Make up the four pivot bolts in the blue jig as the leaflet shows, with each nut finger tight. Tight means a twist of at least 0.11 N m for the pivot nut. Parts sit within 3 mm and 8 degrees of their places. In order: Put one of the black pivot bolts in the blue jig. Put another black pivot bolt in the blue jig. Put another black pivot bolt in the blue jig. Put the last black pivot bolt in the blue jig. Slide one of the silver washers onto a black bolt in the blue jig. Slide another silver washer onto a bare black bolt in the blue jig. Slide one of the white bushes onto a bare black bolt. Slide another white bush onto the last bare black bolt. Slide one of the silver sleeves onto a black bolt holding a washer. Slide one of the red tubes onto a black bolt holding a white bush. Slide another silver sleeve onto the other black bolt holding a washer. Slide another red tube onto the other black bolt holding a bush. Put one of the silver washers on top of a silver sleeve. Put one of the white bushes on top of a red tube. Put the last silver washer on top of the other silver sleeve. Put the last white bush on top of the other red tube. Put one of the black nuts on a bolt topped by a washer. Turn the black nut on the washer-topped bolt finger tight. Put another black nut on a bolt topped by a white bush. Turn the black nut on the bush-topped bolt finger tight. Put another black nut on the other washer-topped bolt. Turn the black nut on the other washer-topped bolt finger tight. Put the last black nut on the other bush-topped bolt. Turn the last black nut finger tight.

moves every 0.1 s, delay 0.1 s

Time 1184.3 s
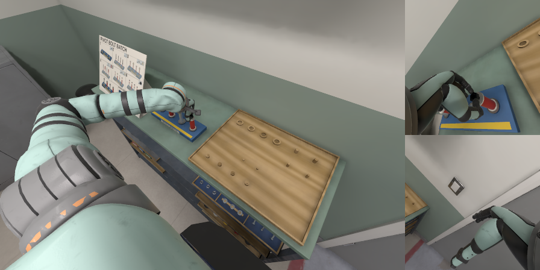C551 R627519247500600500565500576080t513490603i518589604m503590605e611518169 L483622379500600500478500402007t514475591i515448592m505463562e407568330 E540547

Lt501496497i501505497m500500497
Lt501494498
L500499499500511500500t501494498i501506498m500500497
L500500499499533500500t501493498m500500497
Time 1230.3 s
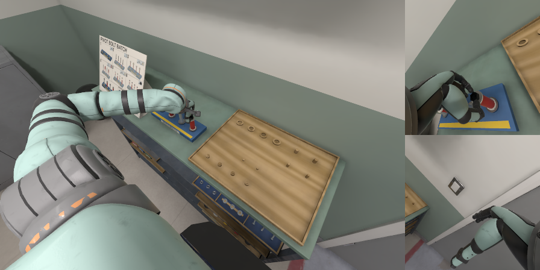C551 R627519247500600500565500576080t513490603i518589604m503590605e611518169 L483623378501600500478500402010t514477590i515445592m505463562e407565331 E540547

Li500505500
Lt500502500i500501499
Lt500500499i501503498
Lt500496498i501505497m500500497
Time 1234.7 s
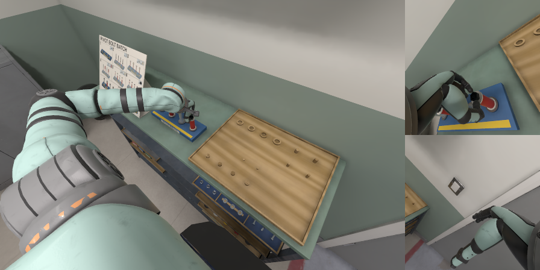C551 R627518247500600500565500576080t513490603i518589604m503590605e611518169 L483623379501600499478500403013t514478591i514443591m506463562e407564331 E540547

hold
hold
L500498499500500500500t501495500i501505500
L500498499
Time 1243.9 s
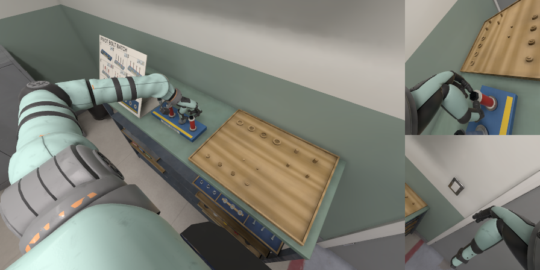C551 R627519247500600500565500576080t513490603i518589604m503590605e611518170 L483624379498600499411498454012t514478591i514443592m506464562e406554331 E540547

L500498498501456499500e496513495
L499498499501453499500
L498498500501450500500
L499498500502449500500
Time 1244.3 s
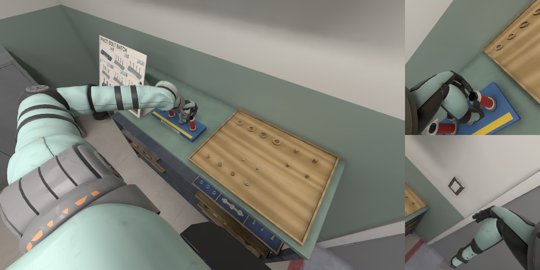C551 R627519247500600500565500576080t513490603i518589604m503590605e611518169 L483624378500600498463498407012t514478591i514443592m506464562e406563331 E540547

L500498500502461501500
L500497500501482501500
hold
hold
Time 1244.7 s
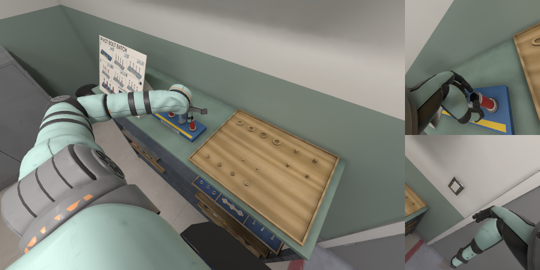C551 R627519247500600500565500576080t513490603i518589604m503590605e611518169 L482624379500600499498499400012t514478591i514443592m506464562e410569332 E540547

Lt500497500i500503500
Lt501495500i501505500
L500499499
Li501505500
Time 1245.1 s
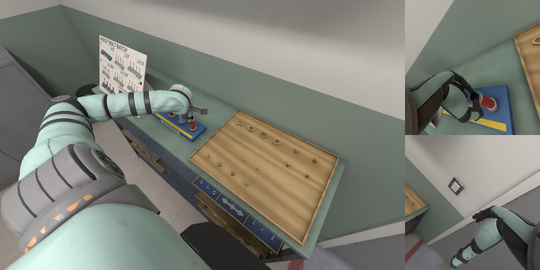C551 R627519247500600500565500576080t513490603i518589604m503590605e611518169 L483624379500600499498499400007t514475591i515447592m506464562e411569333 E540547

Lt500503500i500501500
Lt500497497i501506497m500500499
Lt501489494i502511493m500500497
Lt502484491i503514491
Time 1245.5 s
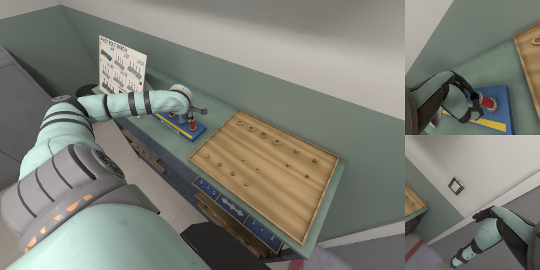C551 R627519247500600500565500576080t513490603i518589604m503590605e611518169 L483624378500600499498499400006t515475590i515449591m506464561e411569333 E540547

L499499499500503500500t502485493m500500497
L500499499500521500500t502484492i503515491m500500497
L500499499500540500500
L500500499500548500500m500500497
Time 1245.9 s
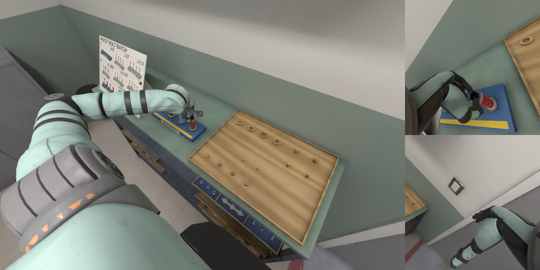C551 R627519247500600500565500576080t513490603i518589604m503590605e611518169 L483624378499600499467499406005t516474590i516449591m506464557e406564331 E540547

L500500499500549499500
L500500500499546499500
L499499501500544499500m500500498e503495503
L499499501500544499500
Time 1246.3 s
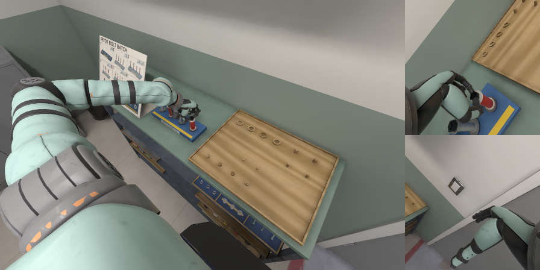C551 R627519248500600500565500576080t513490603i518589604m503590605e611518170 L483624379498600500413498451005t516474590i516449591m506464555e405555331 E540547

L500499500500547499500
L501499499500549499500m500499499
L501498498500549499500
L500498498500539499500
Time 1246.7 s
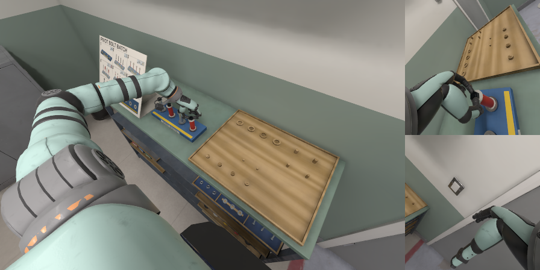C551 R627519247500600500565500576080t513490603i518589604m503590605e611518169 L483624378500600501402500522005t516474590i516449591m506463553e412567334 E540547

L500498498500524500500
L500498498500516501500
L500498498500514501500
L500499498500513501500
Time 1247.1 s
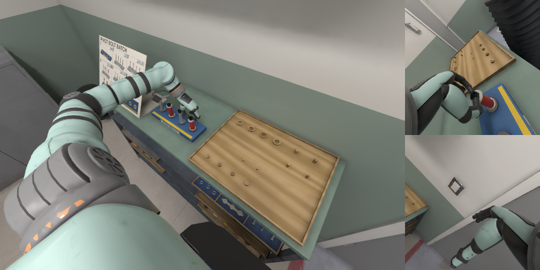C551 R627519247500600500565500576080t513490603i518589604m503590605e611518169 L483624378500600501413500550005t517474590i516449592m506463553e418570337 E540547

L499499499500513500500
L499499499500513500500
L500499499500513500500
L500499499500510500500
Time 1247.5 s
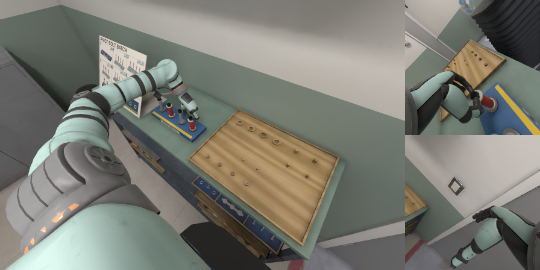C551 R627519247500600500565500576080t513490603i518589604m503590605e611518169 L483624378500600501425500566005t517474590i516449592m506463553e422571340 E540547

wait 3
Lt497488494i502513492m500499499
Lt497491496i502511494
Lt496492497i501510495
Lt496494497i501509495
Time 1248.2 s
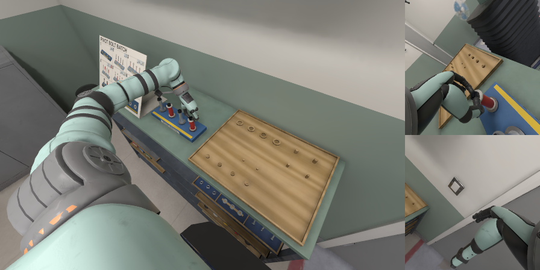C551 R627519247500600500565500576080t513490603i518589604m503590605e611518169 L483624378500600501427500569006t518474590i516448592m506462552e423571340 E540547

Lt496494498i500508496
L499499499500501500500t498496498i501505497
Lt500498499i501502499
Lt501500500i500499500
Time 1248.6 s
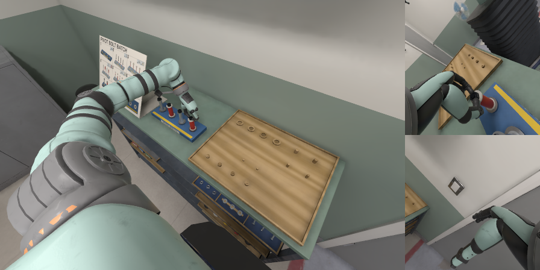C551 R627519247500600500565500576080t513490603i518589604m503590605e611518169 L483624378500600500428500569007t516475590i515449591m506462552e423571340 E540547

Lt501501500
Lt500502500i500498500
Lt500503500i500497500
Lt500504501i500496500
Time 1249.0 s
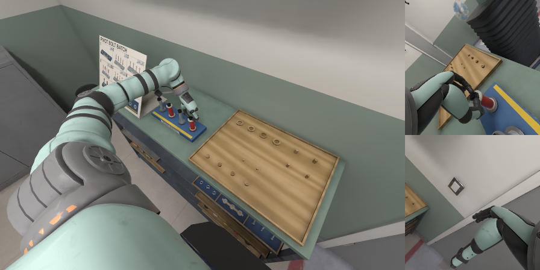C551 R627519247500600500565500576080t513490603i518589604m503590605e611518169 L483624378500600500428500569010t517477590i515446592m506462552e424571340 E540547

Lt500502500m500500501
L500498499t499501500m500501504
Lt498500500m500501505
Li499500500m500500505
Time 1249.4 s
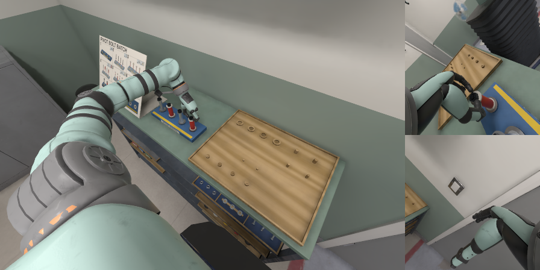C551 R627519247500600500565500576080t513490603i518589604m503590605e611518169 L483624378500600500428500569013t516479591i515443592m506463556e424571340 E540547

Lm500500505
Lm499500504
L500499499500498500500m499501504
L500499499500487500500
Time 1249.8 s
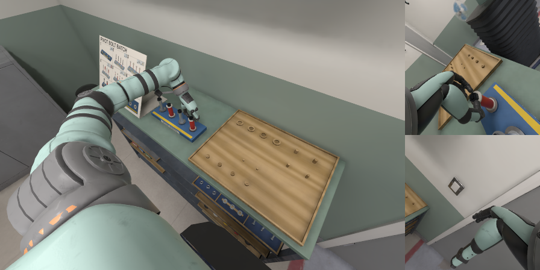C551 R627519247500600500565500576080t513490603i518589604m503590605e611518169 L483624378500600500427500568013t515479591i514443592m505463561e423571340 E540547

L499498499500478500500
L499498499500484500500
hold
hold
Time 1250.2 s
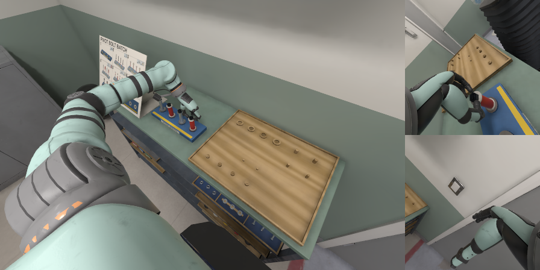C551 R627519247500600500565500576080t513490603i518589604m503590605e611518169 L483624378500600500414500551013t515479591i514443592m505464562e419570338 E540547

hold
hold
Lt500497500i501503500
Lt500495500i501505500
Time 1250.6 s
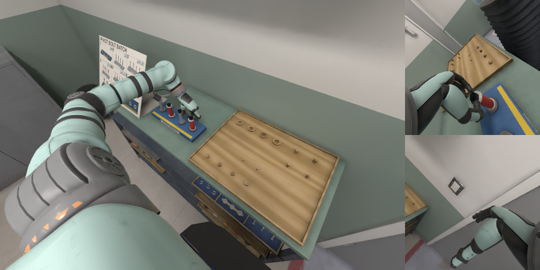C551 R627519247500600500565500576080t513490603i518589604m503590605e611518169 L483624378500600500414500551012t515478591i514444592m505464562e418570338 E540547

Li501505500
Li500505500
Lt500502500
Lt500497497i501506497m500500499
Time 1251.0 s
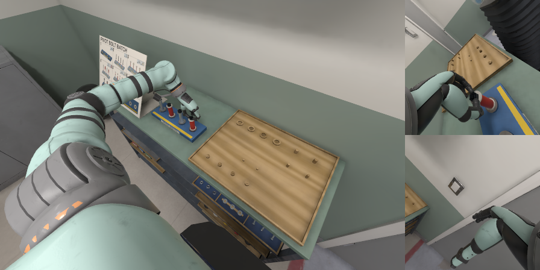C551 R627519247500600500565500576080t513490603i518589604m503590605e611518169 L483624378500600500414500551007t515475591i515448592m505464562e419570338 E540547

Lt501489494i502511493m501500497
Lt502484492i503514491
L499498499500501500500m500500497
L499498499500505500500t501483492i503515491m500500497
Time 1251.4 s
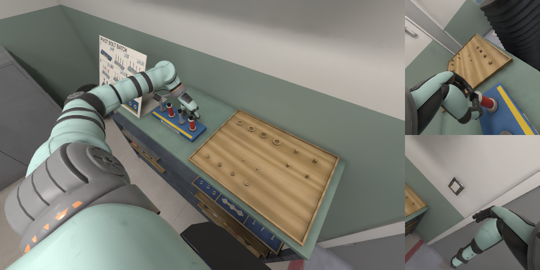C551 R627519247500600500565500576080t513490603i518589604m503590605e611518169 L483624378500600500414500552006t515475590i515449591m506464559e419570338 E540547

L500498499500509500500
L500498499500511500500m500500497
L500499499500511500500i503516490
L500499499500511500500
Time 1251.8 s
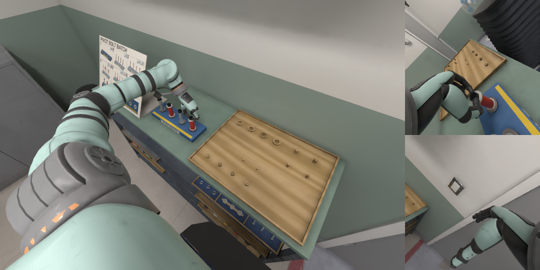C551 R627519247500600500565500576080t513490603i518589604m503590605e611518169 L483624378500600500423500564005t516474591i515449592m505463556e422571340 E540547

L499499499500511500500t500484491m500500498
L499499499500507500500
hold
Lm500499499
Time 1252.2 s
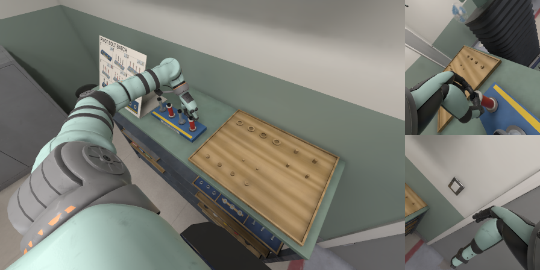C551 R627519247500600500565500576080t513490603i518589604m503590605e611518169 L483624378500600500430500571005t517474591i515449592m505463554e424571341 E540547

hold
Lt498486493i503515491m500499499
Lt498489494i503513493
Lt497491495i502511494
Lt497492496i501509495
Lt497493497
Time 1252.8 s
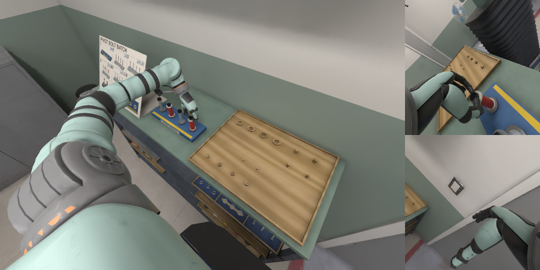C551 R627519247500600500565500576080t513490603i518589604m503590605e611518169 L483624378500600500430500571006t516475591i515449592m505462553e424571341 E540547

L500499499t498494497i502507496
hold
Lt498496498i501505497
Lt500498499i500502499
Lt500501500i499500500
Li500499500
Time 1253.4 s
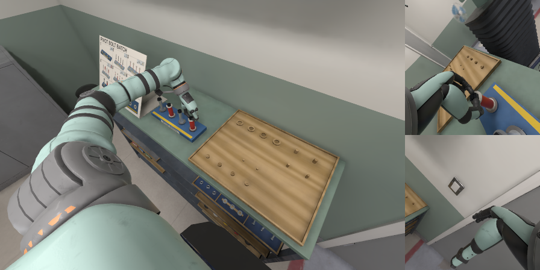C551 R627519247500600500565500576080t513490603i518589604m503590605e611518169 L483624378500600500430500572007t516475590i515449592m505462553e425571341 E540547

Lt500502500i500498500
Lt500503500i500497500
Lt499505501i499496500
Lt499502500
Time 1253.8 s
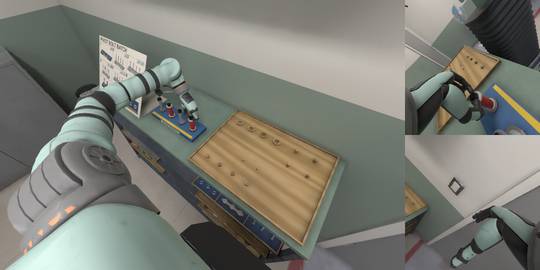C551 R627519247500600500565500576080t513490603i518589604m503590605e611518169 L483624378500600500430500572012t516479591i515446592m505462553e425572341 E540547

Li499497500m500500501
Lm500501504
Lt499499500m500500505
Lm500500505
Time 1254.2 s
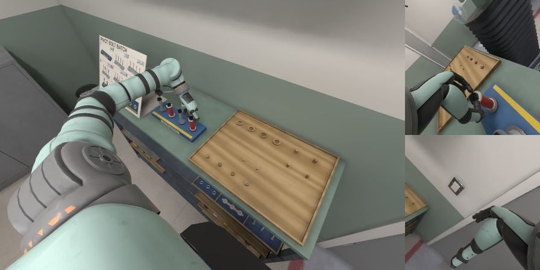C551 R627519247500600500565500576080t513490603i518589604m503590605e611518169 L483624378500600500430500572014t515479591i514443592m505463556e425572341 E540547

Lm500500505
Lm500501504
Lm500501503
L499497499t500502500i500498500m500500502
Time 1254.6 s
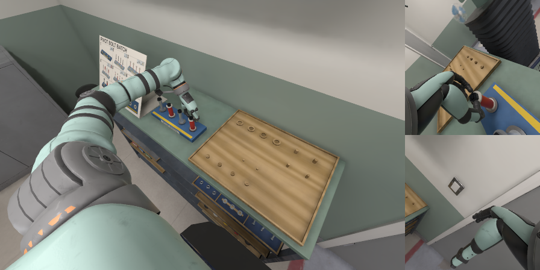C551 R627519247500600500565500576080t513490603i518589604m503590605e611518169 L483624378500600500430500572013t514479591i514443592m505464561e425572341 E540547

L499492499t499508500i499492499
L500485499t498511501i498487501
L500474499t499514507i499483508
L499466499500499500500t499515510i499486510
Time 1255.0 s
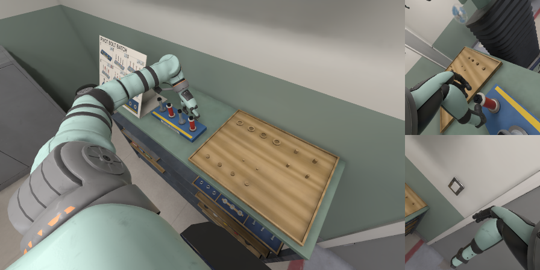C551 R627519247500600500565500576080t513490603i518589604m503590605e611518169 L483617378500600500430500572029t513489593i512430595m505463562e423568341 E540547

L497467500500492500500
L495471501500486500500
L493475502500483500500
L492478503499482500500
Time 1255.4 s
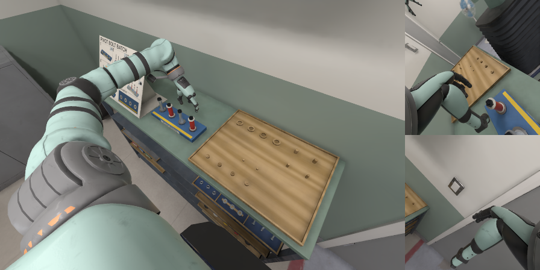C551 R627519247500600500565500576080t513490603i518589604m503590605e611518169 L482605379500600501418499558045t513500601i512422602m505463562e417559339 E540547

L491480504499482500500
L490481504500482499500
L488483505500482499500
L487484505500482500500
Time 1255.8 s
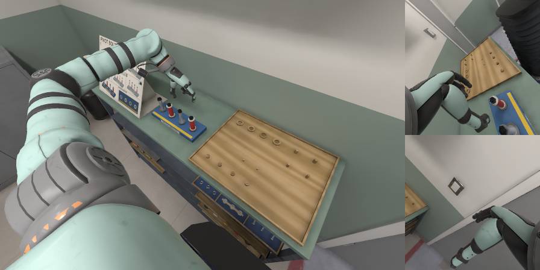C551 R627519247500600500565500576080t513490603i518589604m503590605e611518169 L477597381500600500405500532045t513500601i512422602m505463562e411551335 E540547

L486485506500482500500
L486486506500482500500e490473488
L485488506500482500500
L484490507500483500500
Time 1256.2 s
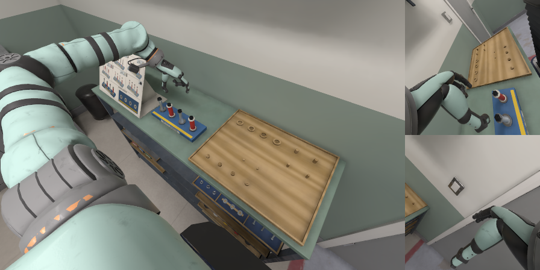C551 R627519247500600500565500576080t513490603i518589604m503590605e611518169 L471591385500600500400500504045t513500601i512422602m505463562e406539330 E540547

L484491507500484500500e497475489
L486493505500485500500e495487490
L487495504500487500500e492501492
L487497505500488500500
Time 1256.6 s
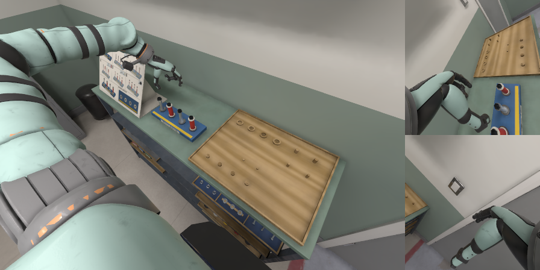C551 R627519247500600500565500576080t513490603i518589604m503590605e611518169 L465589388500600499402500481045t513500601i512422602m505463562e403533326 E540547

L489498504501490500500
L493498502501493501500
L496498500500496501500
hold
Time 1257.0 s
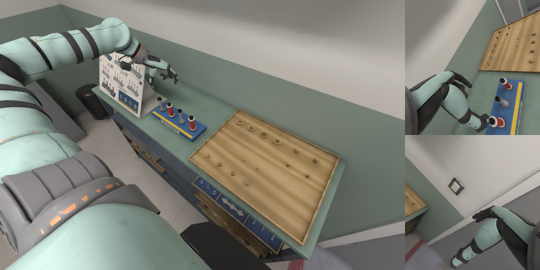C551 R627519247500600500565500576080t513490603i518589604m503590605e611518169 L462588390500600500405500470045t513500601i512422602m505463562e401536324 E540547

hold
hold
hold
hold
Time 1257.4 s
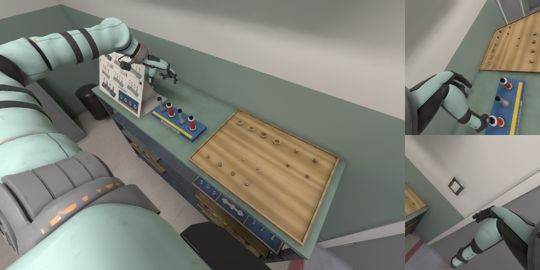C551 R627519247500600500565500576080t513490603i518589604m503590605e611518169 L461588390500600500405500470045t513500601i512422602m505463562e401536324 E540547

hold
hold
hold
hold
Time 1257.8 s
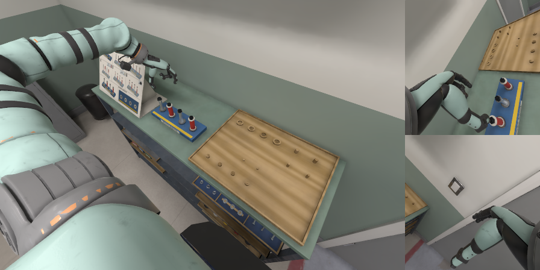C551 R627519247500600500565500576080t513490603i518589604m503590605e611518169 L461588390500600500405499470045t513500601i512422602m505463562e401536324 E540547

done
